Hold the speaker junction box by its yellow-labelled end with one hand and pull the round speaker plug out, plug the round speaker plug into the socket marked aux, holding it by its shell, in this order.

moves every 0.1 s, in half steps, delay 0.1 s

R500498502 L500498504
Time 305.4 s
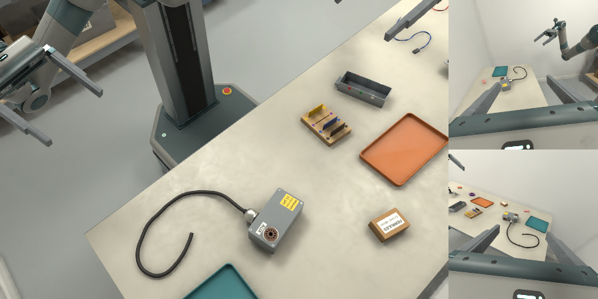C556 R418627355576545453448498414128e345672419 L559619404422535449442489581128e598649502

R509506493 L495508492
R524518479500502502489 L488522477500498498496
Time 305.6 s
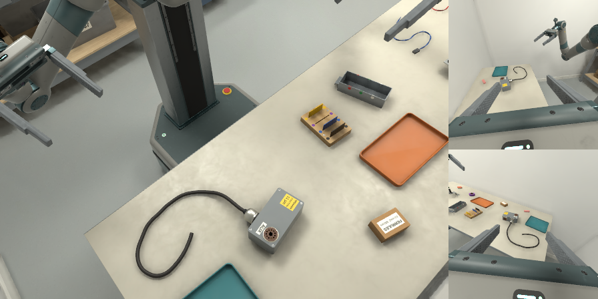C556 R418628355576545453448498414128e345672419 L559619404422535449442489581128e598649502

R546538461 L475546454500496496500
R568554444502502504489 L465564435501492494496
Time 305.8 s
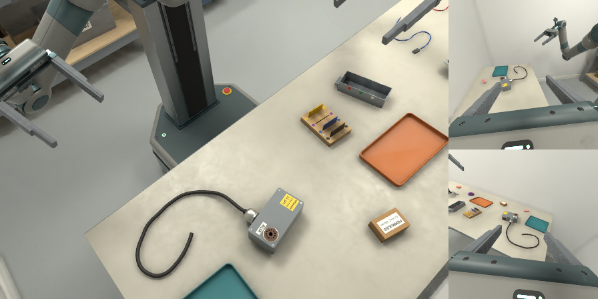C556 R420629353575546453448498415117e345672419 L558621401422536449442489581124e597650501

R586566437502502504500 L457578422501490494500
R596572437504504504489 L455582414501490494497
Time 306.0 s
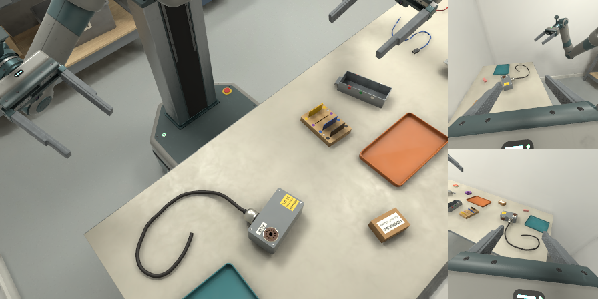C556 R426634347575547453448498415106e347673418 L555627396424537447440490579120e595652499

R601574447502504504500 L455586414501490494500
R606576455502504504489 L455586414501490492496
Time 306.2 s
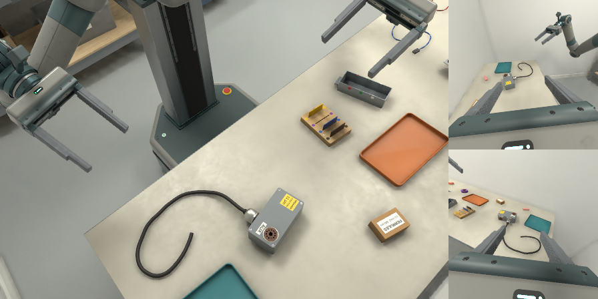C556 R434641342574548453447499415095e349674415 L551634388426539445438491578117e592655496

R611574468502504504500 L455586416501488492500
R614574480502504504489 L455586416501488492496
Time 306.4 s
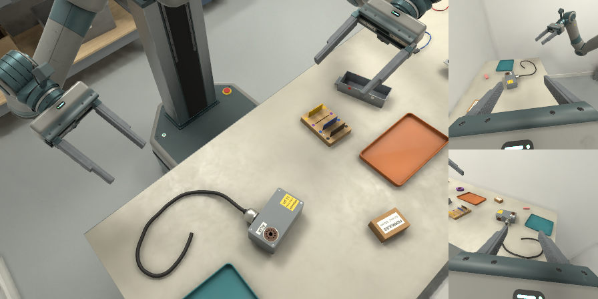C556 R442647338573550453446499416084e352675412 L547641381428541444436491576113e589657492

R618574493502504504500 L455588416501488492500
R619574505505504506489 L455588416501486490497e445530454
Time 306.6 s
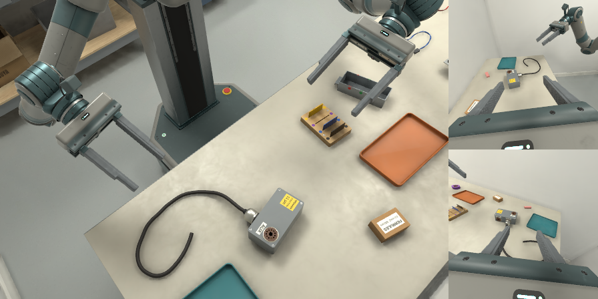C556 R452654336572551453445499416073e357677409 L543649373431542442433492574109e585659489

R618572516505506506500 L455588416503486490500
R617572526505506506489 L455588416503484490496
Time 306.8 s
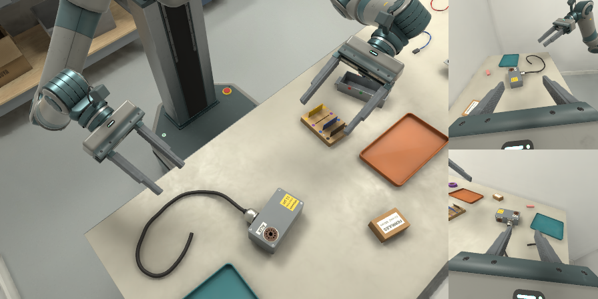C556 R462660336570553452444499417062e363680407 L540656366434544440431494572106e581662485

R613576524505506506500 L455590416503484490500
R611580518507506507500 L455592418503482488500
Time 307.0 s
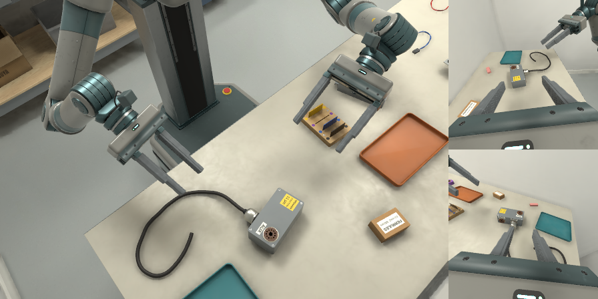C556 R471666337568555452443499418051e370683406 L536664359437547438428495569102e576664481

R599580504507506507500 L458586424501484488500
R583576489507506507500 L463576434501484490500
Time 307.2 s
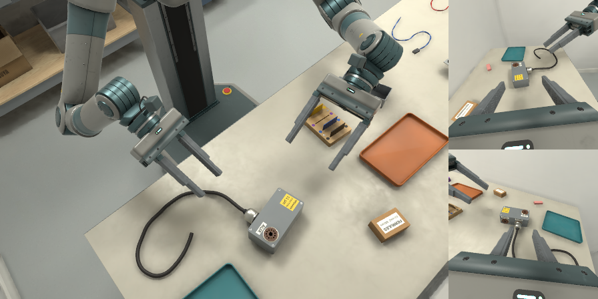C556 R481673338566557452441500419051e378687406 L532671352442549435424497565102e572665477

R563564483e569526505 L468562449501488492500
R544550483 L476548462
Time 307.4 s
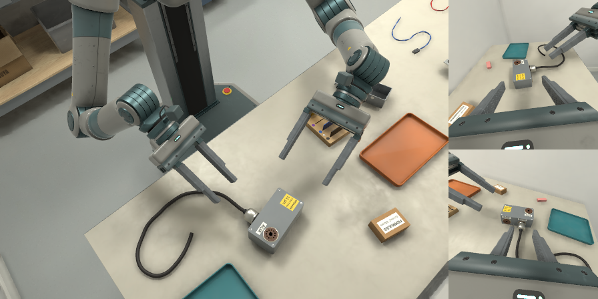C556 R487680337564560452440500420051e385690406 L529678346446551433422499562102e567666474

R529534489 L484532478
hold
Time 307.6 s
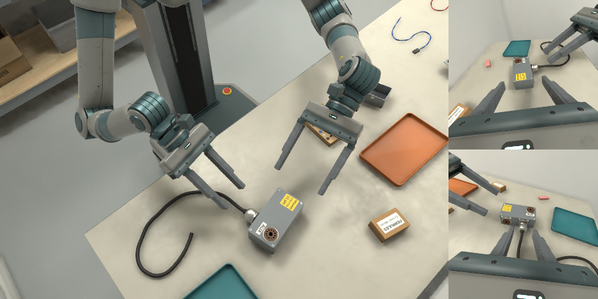C556 R491684335564560452439500420051e390692406 L526682343448552432421500561102e564667472

L496504498
hold
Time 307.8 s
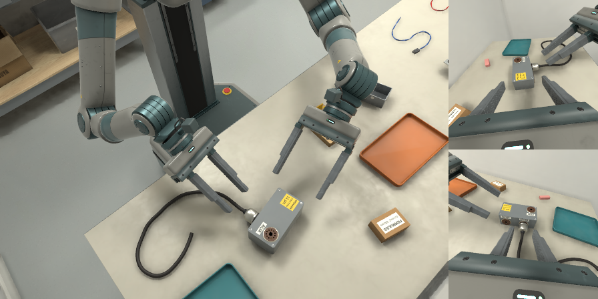C556 R492686335564560452439500420051e391693407 L526684342448552432421500561102e563668471

hold
L500498502
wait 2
R500494504
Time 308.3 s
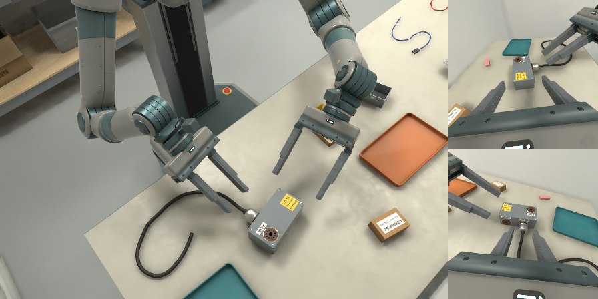C556 R492686335564560452439500420051e391693407 L526684342448552432420500561102e563668471

hold
hold
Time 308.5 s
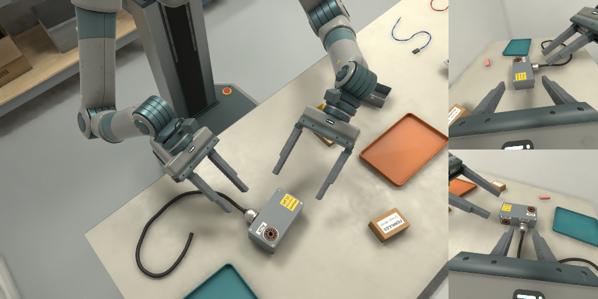C556 R492686335564560452439500420051e391693407 L526684342448552432420500561102e563668471

hold
R502502500 L498500500
R517520490502500504500 L487516487
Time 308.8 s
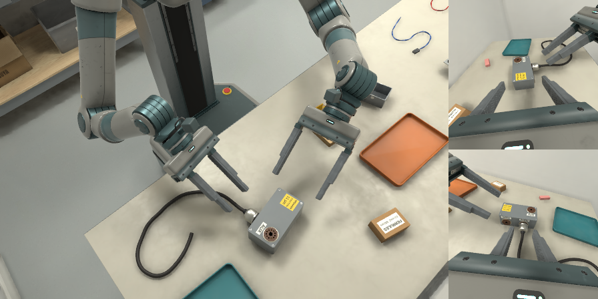C556 R492685335564560452439500420051e392693407 L526684342448552432420500561102e563668471

R532540478503500506500 L475536471
R541546473 L463550456
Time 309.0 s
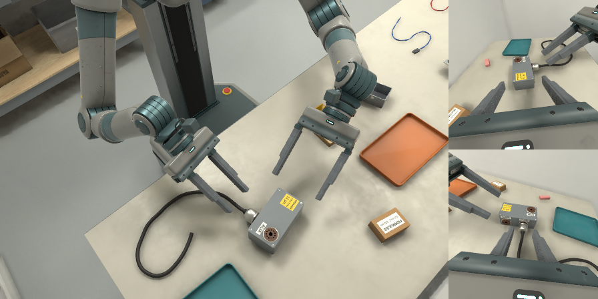C556 R493686334563560452439500420051e392693407 L525684341448552432420500561102e562668470

R537542474502500504500 L460552450
R528530483 L465542457
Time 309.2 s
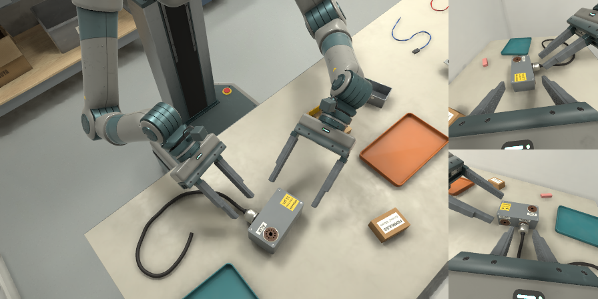C556 R496691332562562452440500420051e395693406 L522689338448552432421500561102e559668468

R519520488 L473528471
R513510495 L484514486
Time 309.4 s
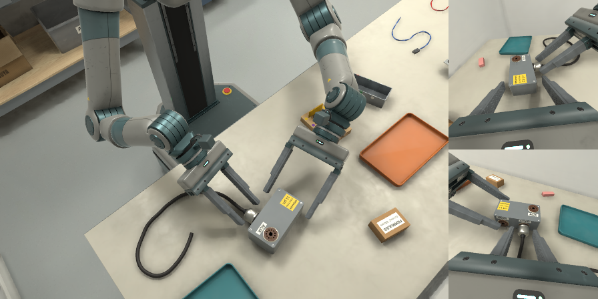C556 R499694330562563453440500420051e398693405 L519693333448552432421500561102e554667464

R508504497
hold
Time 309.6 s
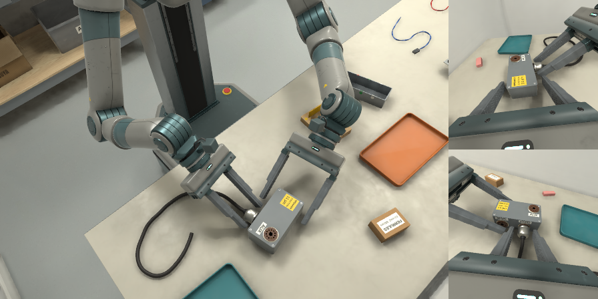C556 R500695329562563453440500420051e399694405 L517695332448552432421500561102e552667462

hold
hold
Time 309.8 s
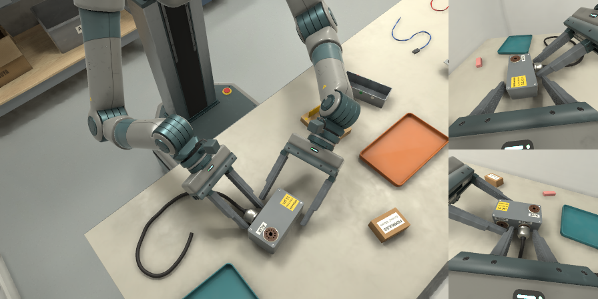C556 R501696329562563453440500420051e399694405 L517695331448552432420500561102e552666462

R500498502500500500460 L500498502500500500460
R500498502500500500460 L500498502500500500460
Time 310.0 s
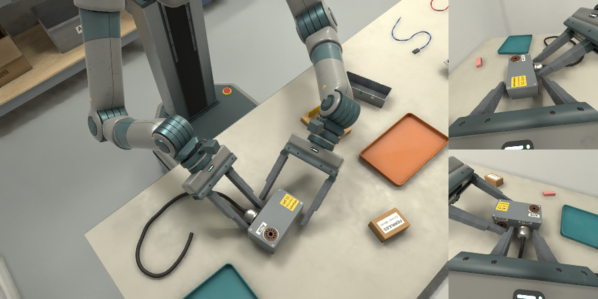C556 R501696329562563453440500420051e399694405 L517695331448552432420500561102e552666462

R500498504500500500460 L500498502500500500460
R500496504500500500490 L500496502500500500490
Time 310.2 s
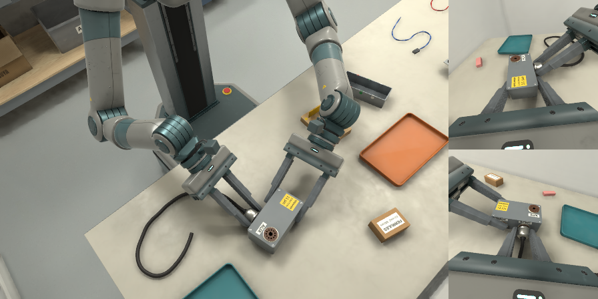C556 R501696328562563453439500420031e399694405 L517695331448552432420500561072e552666462

R500496504500500500490 L500496502500500500490
R500496504500500500490 L500496502500500500490
hold
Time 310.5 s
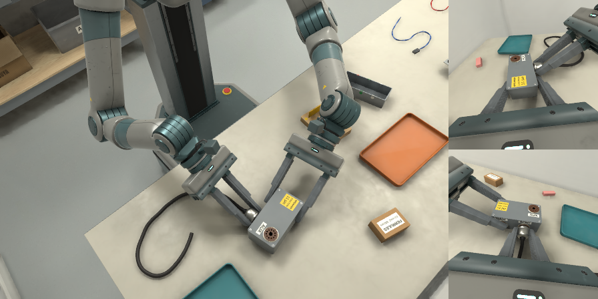C556 R501696328562563453439500421030e399694405 L517695331448552432421500561073e552666462

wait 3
R495496509500502500500
R490496515500504500500
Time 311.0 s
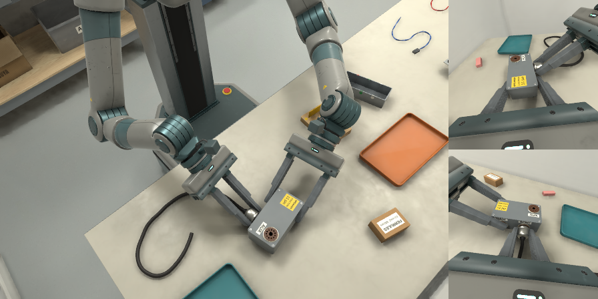C556 R501696328561563453439500421030e400694405 L517695331448552432421500561073e552666462

R486498520500506500500
R484496520
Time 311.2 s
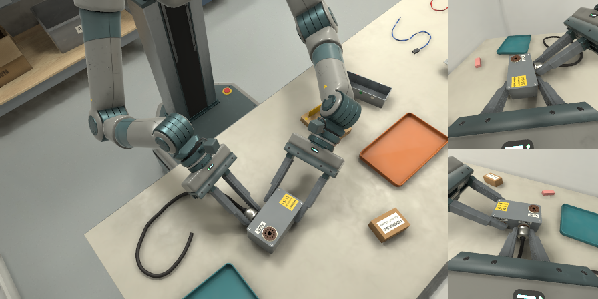C556 R500696329561563452438500422030e400694406 L517695332447552433422500562073e552666462

R486496518500492502500
R489498513502484502500
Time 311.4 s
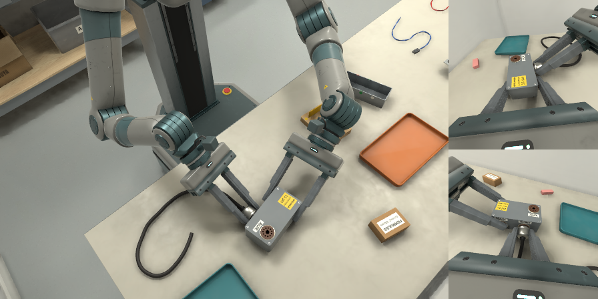C556 R499696330560563451437500423030e399695407 L516695332445552435423499564073e552666462

R493498513502502502500 L512498495
R494498515502522502500
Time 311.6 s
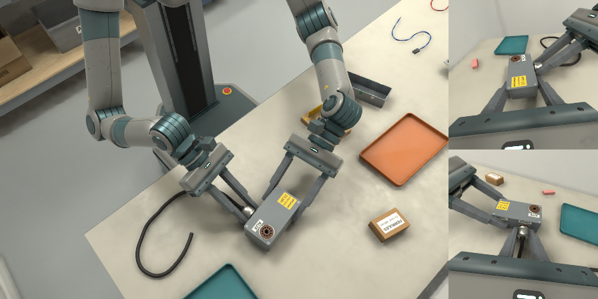C556 R499696330562563453440500420031e397694406 L516695332445552435423499564073e552666462

R494498515500510502500
R493498513500484502500
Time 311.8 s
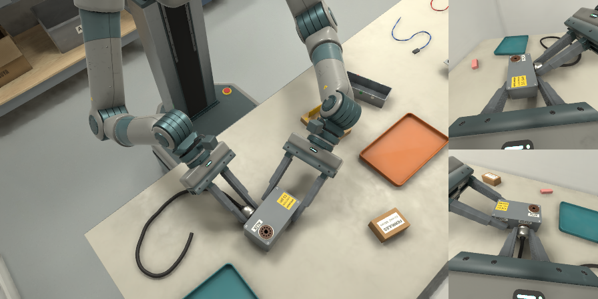C556 R499696331558563449434500425031e399695408 L516695332445552435423499564073e552666462

R493498509500492502500
R491498511502514500500
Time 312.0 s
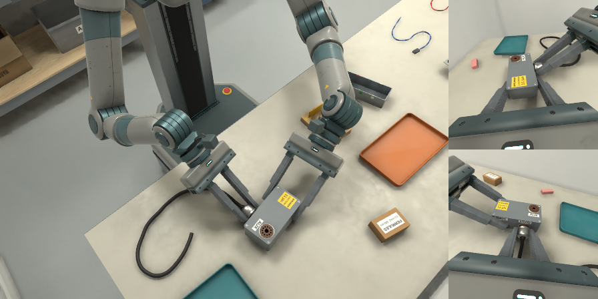C556 R499696331561563452438499421031e399695407 L516695333445552435423499564073e552666461

R493498513502506502500
R493498513502484502500
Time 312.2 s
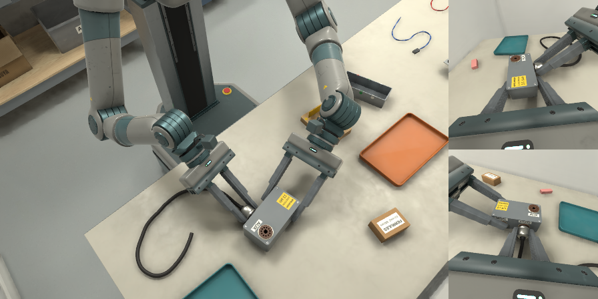C556 R498696331558563448434500425031e399695408 L515695332445552435423500564073e552666462

R493498509502492502500
R491498511502514500500
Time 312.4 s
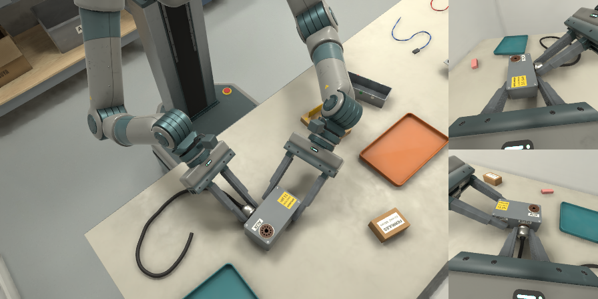C556 R499696331561563452438500421031e398695407 L516695333445552435423499564073e552666461

R493498513500506502500
R493498513500484502500
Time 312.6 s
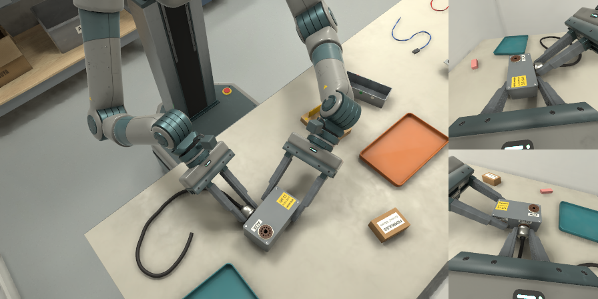C556 R498696331558563449434500425031e398695407 L515695332445553435423499564073e552666462

R491498511502492502500
R491498511502514500500
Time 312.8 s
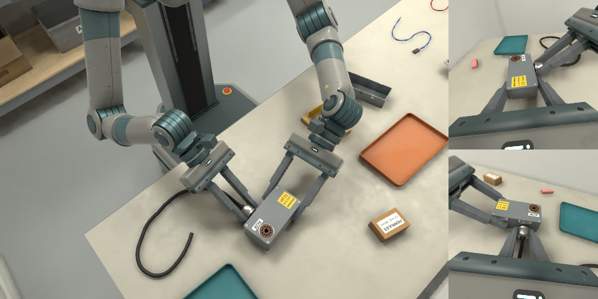C556 R499696331561563452438500421031e398694407 L516695333445552435423499564073e552666461

R493498513502506502500
R493498513502484502500
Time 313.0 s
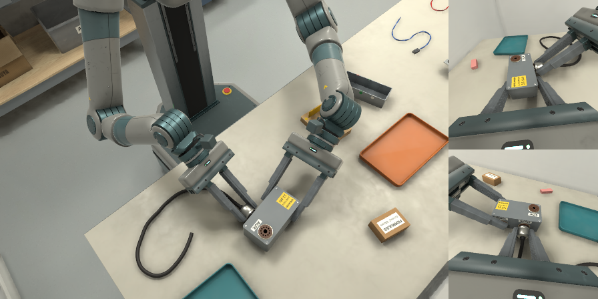C556 R498696331558563449434500425031e398695407 L515695332445553435424499564073e552666462

R491498511502492502500
R491498511500516502500
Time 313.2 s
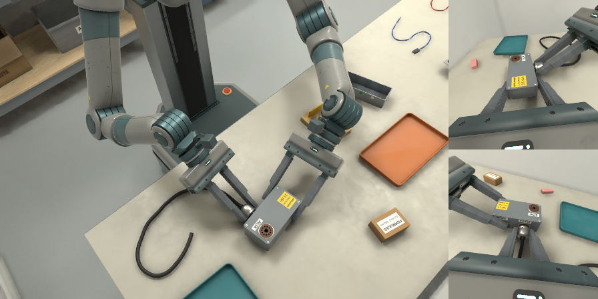C556 R498696331561563452438500421031e397694407 L516695333445553435424499564073e552666461

R491498513500518502500
R493496513502500502500
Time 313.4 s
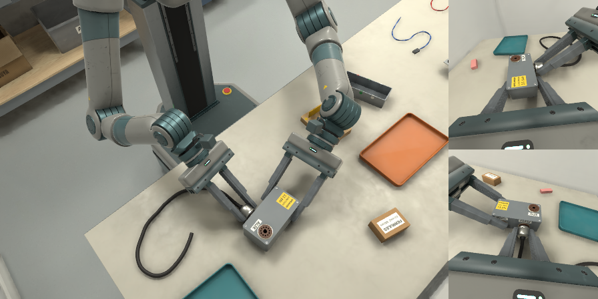C556 R498696331558563448433500425031e397695407 L515695332445553435424500565073e552666462

R491496509502490502500
L513498491498488498500
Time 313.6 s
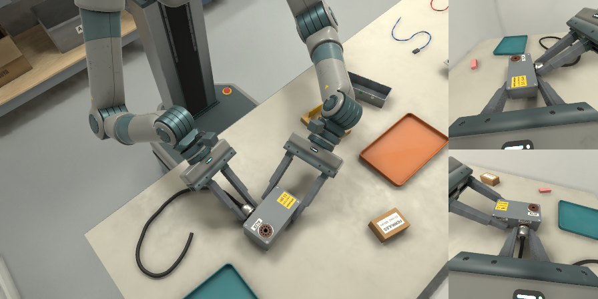C556 R498695331558563449434500425030e399695408 L515695333444552435424499565073e552666461

R491498511
hold
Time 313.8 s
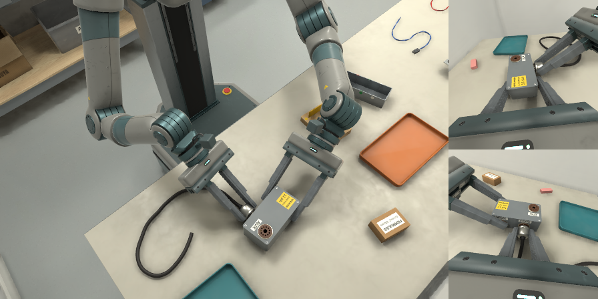C556 R498696331559563450435500424030e397694407 L515695332445553435424499565073e552666461

hold
R493498511500486502500
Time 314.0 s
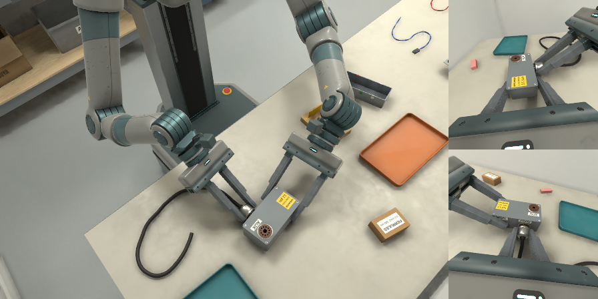C556 R498696331559563450435500424030e397694407 L515695333444552435424499565073e552666461

R493498511500482502500
R493498513502500502500
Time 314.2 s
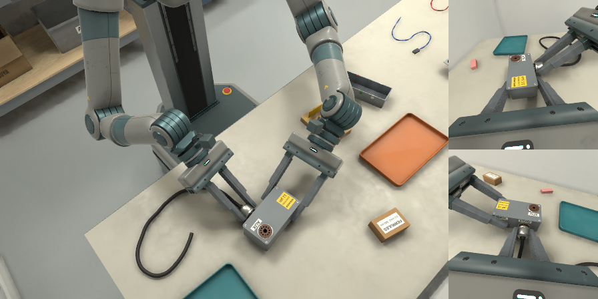C556 R498696331561563451438500422031e396694407 L515695333445552435424499565073e552666461

R494498515502522502500
R494498515502508502500
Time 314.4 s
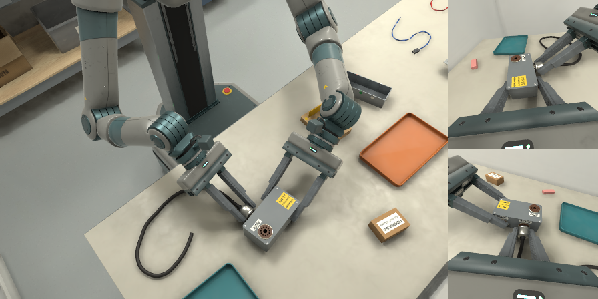C556 R498696331561563451437500422031e395693406 L515695332445553435424499565073e552666461

R493498513502484502500
R491498509502492502500
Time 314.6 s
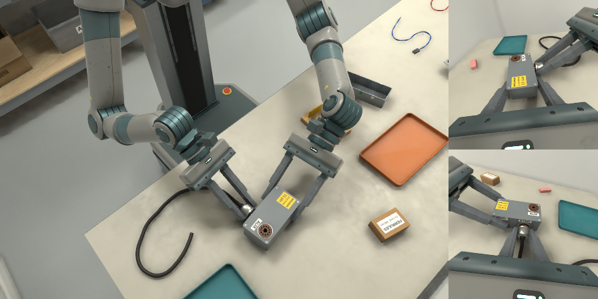C556 R498696332558563449434500425031e398695408 L515695333444552436424499565073e552666461

R491500511502514502500 L513498491
R493498513500506502500
